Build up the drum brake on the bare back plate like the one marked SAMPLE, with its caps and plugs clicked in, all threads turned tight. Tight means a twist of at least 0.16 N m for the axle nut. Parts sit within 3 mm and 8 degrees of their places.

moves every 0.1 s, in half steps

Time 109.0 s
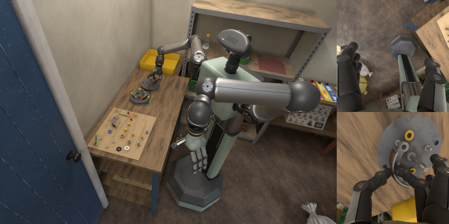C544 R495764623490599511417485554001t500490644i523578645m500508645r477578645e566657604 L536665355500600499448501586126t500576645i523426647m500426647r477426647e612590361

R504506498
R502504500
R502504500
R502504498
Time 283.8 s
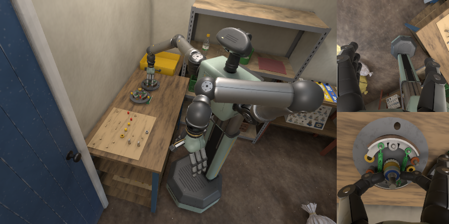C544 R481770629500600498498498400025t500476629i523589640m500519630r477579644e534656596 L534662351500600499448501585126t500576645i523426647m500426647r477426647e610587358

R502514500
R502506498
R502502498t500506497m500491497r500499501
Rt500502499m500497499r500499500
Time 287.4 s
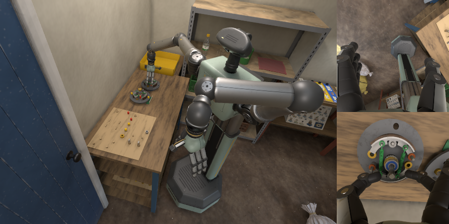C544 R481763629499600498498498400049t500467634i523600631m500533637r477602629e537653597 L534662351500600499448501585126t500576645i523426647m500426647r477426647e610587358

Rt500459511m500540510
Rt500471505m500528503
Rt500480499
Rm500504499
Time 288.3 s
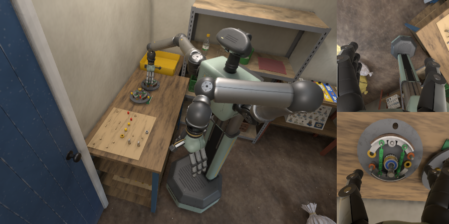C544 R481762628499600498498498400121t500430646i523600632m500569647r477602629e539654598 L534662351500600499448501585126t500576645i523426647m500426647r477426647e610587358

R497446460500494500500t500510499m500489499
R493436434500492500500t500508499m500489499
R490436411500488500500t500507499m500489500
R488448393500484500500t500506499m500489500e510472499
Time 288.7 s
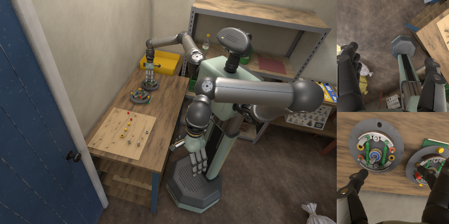C544 R479751617499600498503498400100t500439645i523600632m500557646r477602629e545649599 L534662351500600499448501585126t500576645i523426647m500426647r477426647e610587358

R486464383500480500500t500506500m500489501e490468495
R483482375500476498500t500507500m500488500e475478494
R483494373500474500500t500508500m500488500
R483498375500470500500t500509500m500488500
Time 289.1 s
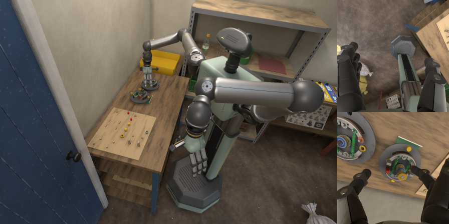C544 R474745587500600499522499402078t500447645i523600632m500542647r477602629e542644598 L534662351500600499448501585126t500576645i523426647m500426647r477426647e610587358

R485498377500468500500t500509500m500489500
R485498375500466500500t500509500m500488500
R485498377500466500500t500509500m500488500
R483498375500466500500t500509500m500488500
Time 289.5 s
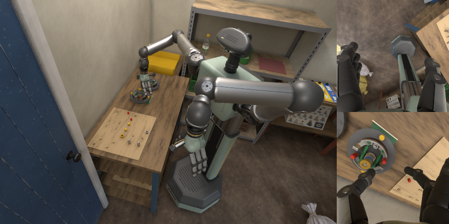C544 R470745560500600499545499411055t500456645i523600632m500529647r477602629e530647594 L534662351500600499448501585126t500576645i523426647m500426647r477426647e610587358

R483498375500466500500t500509500m500490500
R483498373500466500500t500510500m500495500
R483498375500466500500t500512500m500496500
R485498375500466502500t500512500
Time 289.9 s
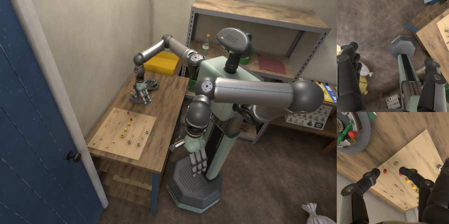C544 R466746532501600500567499426036t500466645i523600632m500520647r477602629e511654585 L534662351500600499448501585126t500576645i523426647m500426647r477426647e610587358

R485498375500466502500t500512500
R485498377500466500500t500502499m500497499e410522418
R483500375500466500500t500504498i500501499m500491497r500498502e413508408
R483502375500468502500t500502500i500503497m500501500r500501500e416488398
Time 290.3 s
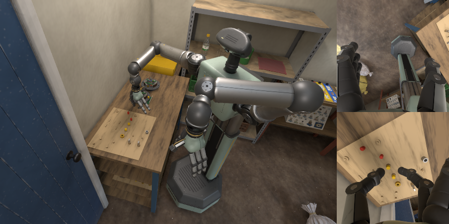C544 R462746504501600500584499446024t500474645i523600632m500516646r477602629e492659568 L534662351500600499448501585126t500576645i523426647m500426647r477426647e610587358

R487514377500470502500t500504501m500502501e424476391
R485528377500474502500t500503501e431472381
R485544377500476500500t500500501m500501500e440484370
R486554385500480500500t500503500i500503498m500501500e455508373
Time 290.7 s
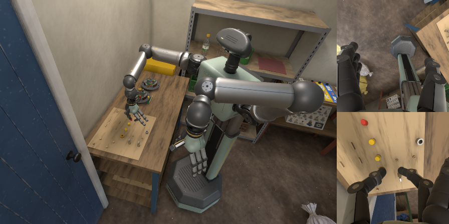C544 R458753476500600501594500465023t500477645i523599632m500518647r477602630e477654541 L534662350500600499448501585126t500576645i523426647m500426647r477426647e611587358

R486564393500484502500e469524378
R490558415500488502500i500504497
R493546436498492500500i500502498
R499532462498496500500
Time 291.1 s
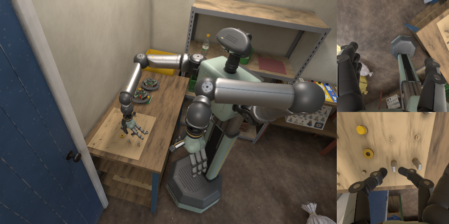C544 R456766456500600501597500474021t500480645i523603629m500518646r477602630e473660519 L534662350500600500448500585126t500576645i523426647m500426647r477426647e611587357

R501514482498498502500
R501504492i500502498
Ri500503497
R502500500
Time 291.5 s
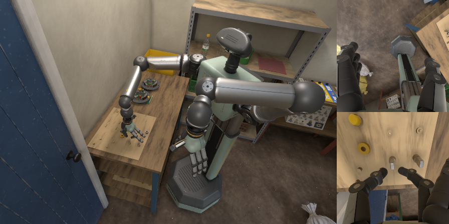C544 R456768453499600501597501475021t500480645i523600631m500518646r477602630e473661516 L534662350500600500448500585126t500576645i523426647m500426647r477426647e611587358

hold
hold
hold
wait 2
R500498504
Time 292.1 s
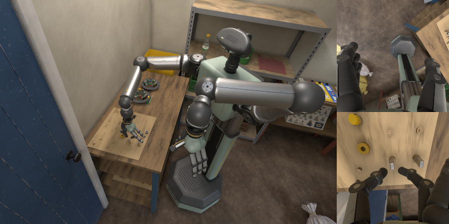C544 R456768453499600501597501475021t500480645i523600631m500518646r477602630e473661516 L534662350500600500448500585126t500576645i523426647m500426647r477426647e611587358

hold
hold
hold
R500506502500502500500
R500512500500504500500
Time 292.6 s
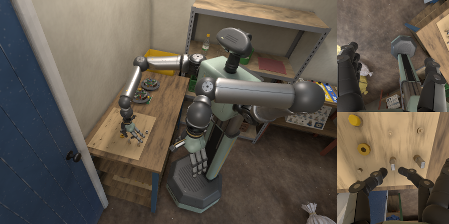C544 R455769454500600501597501474021t500480645i523600631m500518646r477602630e473662516 L534662350500600500448500585126t500576645i523426647m500426647r477426647e611587358

R502518500
R502522500
R502522500
R502518500
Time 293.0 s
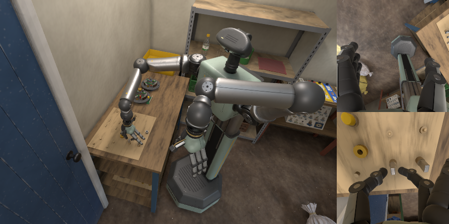C544 R455774453500600501596501473021t500480645i523600631m500518646r477602630e473664515 L534662350500600500448500585126t500576645i523426647m500426647r477426647e611587358

R502510502
R502506502
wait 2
Rt500502500i500502498m500499500
Rt500505500m500495500
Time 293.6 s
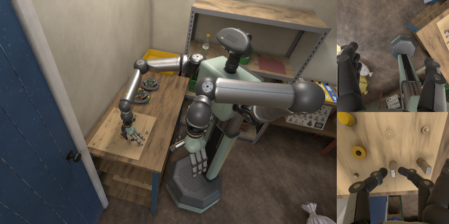C544 R455776454499600501596501473020t500480645i523600631m500518646r477602630e473666515 L534662350500600500448500585126t500576645i523426647m500426647r477426647e611587358

Rt500505500
Rt500505500i500503497m500495500
Rt500505500m500495500
Rt500505500m500495500
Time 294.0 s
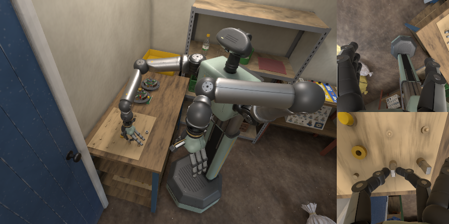C544 R455776453499600501596501473010t500485645i523599632m500513647r477602630e473666515 L534662350500600500448500585126t500576645i523426647m500426647r477426647e611587358

Rt500505500m500495500
R502500502t500502499m500496499r500501499
Rt500507497i500501499m500489495r500499501
Rt500511494i500498502m500482491r500496504
Rt500512494i500495504m500481490r500493506
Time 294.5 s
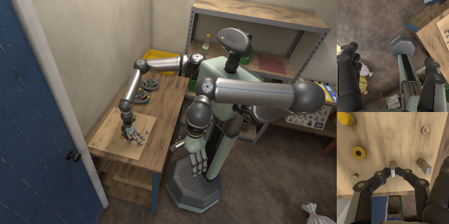C544 R455776454499600501596501473005t500488645i523597634m500510646r477599632e473666515 L534662350500600500448500585126t500576645i523426647m500426647r477426647e611587358

Rt500513494i500494505m500481490r500492506
R502498500i500494504m500481491r500493505
Ri500495503r500494504
Ri500497502r500493504
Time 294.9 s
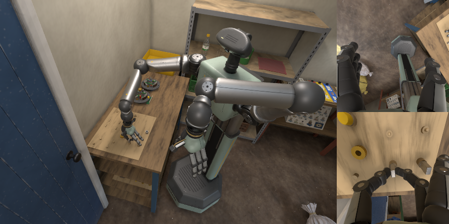C544 R455776453499600501596501473004t500488644i523589640m500510646r477591638e473666515 L534662350500600500448500585126t500576645i523426647m500426647r477426647e611587358

Rr500493504
R502496502i500502499r500493504
R502494502r500493504
R502492500
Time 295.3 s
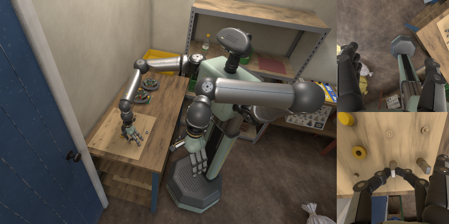C544 R455775454499600501596501473004t500488644i523588641m500510646r477583643e473665515 L534662350500600500448500585126t500576645i523426647m500426647r477426647e611587358

R502490500
R502486502
R502480502
R502462502
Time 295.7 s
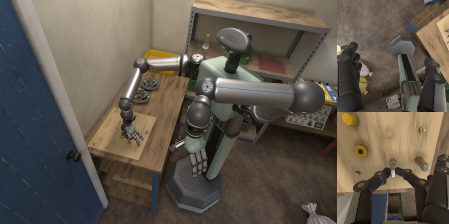C544 R455773454499600501596501473004t500488644i523588640m500510646r477581644e473664516 L534662350500600500448500585126t500576645i523426647m500426647r477426647e611587358

R502444504
R503428512
R506418524
R511416547e504444552
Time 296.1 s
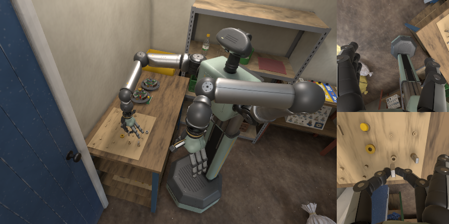C544 R456758456499600500596501473004t500488644i523588640m500510646r477581644e473657522 L534662350500600500448500585126t500576645i523426647m500426647r477426647e611587358

R515422573e513430567
R517440597e522438585
R520460613e531468602
R523478621e540494609
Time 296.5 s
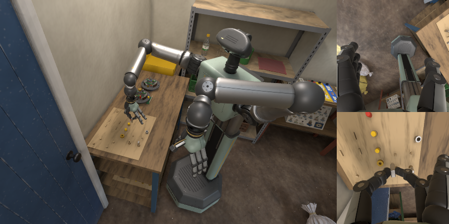C544 R458744476499600500596501473004t500488644i523588640m500510646r477581644e478645542 L534662350500600500448500585126t500576645i523426647m500426647r477426647e611587358

R523494625e550508611
R523496625
R523498625
R523498623
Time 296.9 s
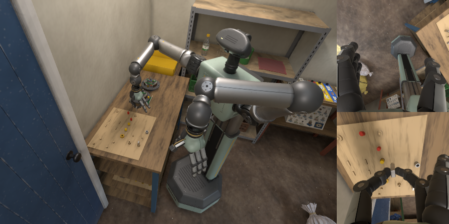C544 R464743507500600500596501473004t500488644i523588640m500510646r477581644e492649567 L534662351500600500448500585126t500576645i523426647m500426647r477426647e610587358

R523498619
R519498591
R514498561502498500500
R509498545
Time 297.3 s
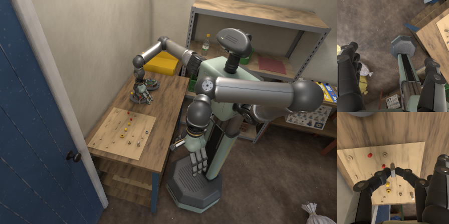C544 R467743526500600501597500474004t500488644i523588640m500510646r477581644e507655582 L534662351500600499448500585126t500576645i523426647m500426647r477426647e610587358

R509498543
R509498547e534502522 Le496498500
R515498573500500498500e550496532
R522498605e573492541
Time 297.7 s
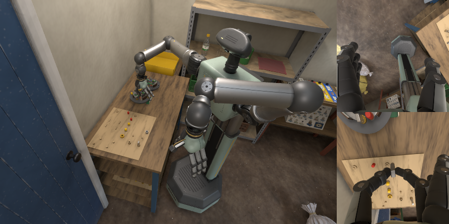C544 R469743541501600501597499474004t500488644i523588640m500510646r477581644e516657588 L534662350500600500448500585126t500576645i523426647m500426647r477426647e610587358

R525498621e583482540 Le496500498
R527498622500498500500e577464533 Le496502502
R525498623e568448521
R523496623e557434512
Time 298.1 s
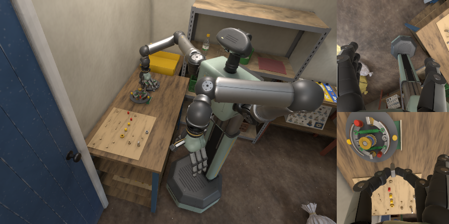C544 R474743568502600501597499475004t500488644i523588640m500510646r477581644e534649596 L534662351500600499448501585126t500576645i523426647m500426647r477426647e610587358

R523498623502500500500e542430503
R525498623e536450501
R525498625500498500500e532468502
R525498625e522480500
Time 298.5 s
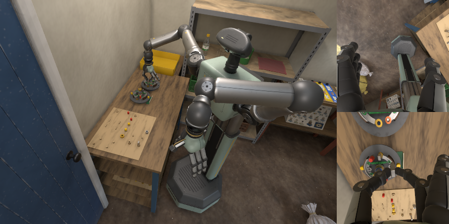C544 R479743596502600501597498476004t500488644i523588640m500510646r477581644e543638597 L534662351500600500448500585126t500576645i523426647m500426647r477426647e610587358

R525498625e510488499
R525498625e502496500
R525504619502500500500e488504499
R524512615e478510498
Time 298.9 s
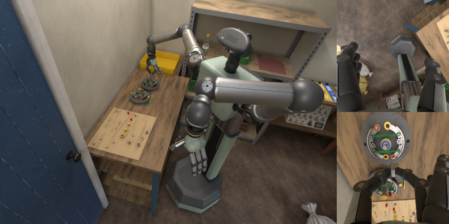C544 R484743623503600501597497476004t500488644i523588640m500510646r477581644e543636597 L534662351500600500448500585126t500576645i523426647m500426647r477426647e610587358

R521526603e468524498
R518540589e460532497
R512556561
R511564537
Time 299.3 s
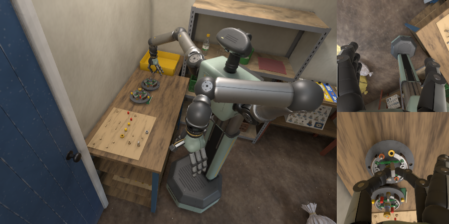C544 R487754641503600501597497476004t500488644i523588640m500510646r477581644e536642596 L534662351500600499448500585126t500576645i523426647m500426647r477426647e610587358

R507560518
R504550506
R504534500
R502518498
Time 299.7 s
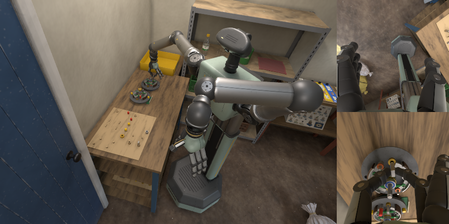C544 R487764642503600502597498476004t500488644i523588640m500510646r477581644e531649595 L534662351500600500448500585126t500576645i523426647m500426647r477426647e610587358

R502506500
R504500498500500500500
R504498498
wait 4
R504498498
hold
hold
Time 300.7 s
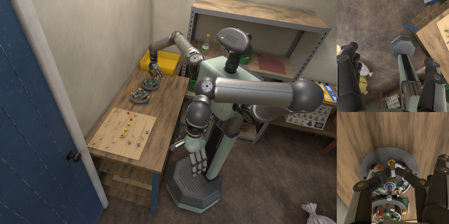C544 R487765642503600502597498476004t500488644i523588640m500510646r477581644e530649595 L534662351500600499448501585126t500576645i523426647m500426647r477426647e610587358

R500500498498500498500
R498502498496500496500
R498504500496498496500
R500504500
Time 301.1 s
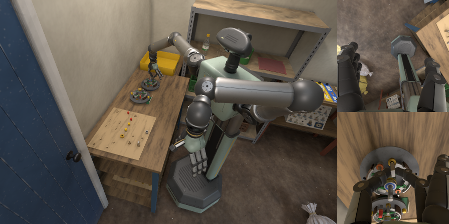C544 R487766642505600499597495477004t500488644i523588640m500510646r477581644e527651594 L534662351500600499448501585126t500576645i523426647m500426647r477426647e610587358

R502504498
R504502500
R504500500
R504500500
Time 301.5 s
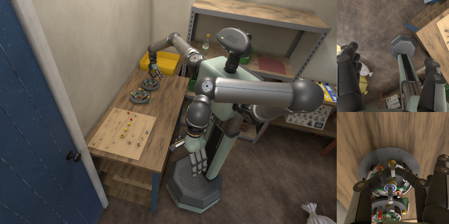C544 R487767642505600499597495477004t500488644i523588640m500510646r477581644e526652594 L534662351500600499448500585126t500576645i523426647m500426647r477426647e610587358

R502500498
hold
hold
hold
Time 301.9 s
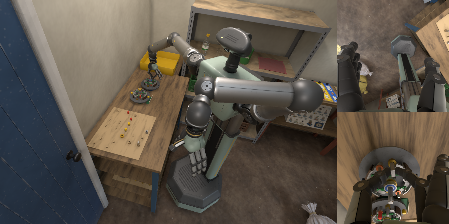C544 R486767642505600499597495477004t500488644i523588640m500510646r477581644e526652593 L534662351500600499448501585126t500576645i523426647m500426647r477426647e610587358

R504502500500502498500
R504508500
R502510498
R502508500500500500500
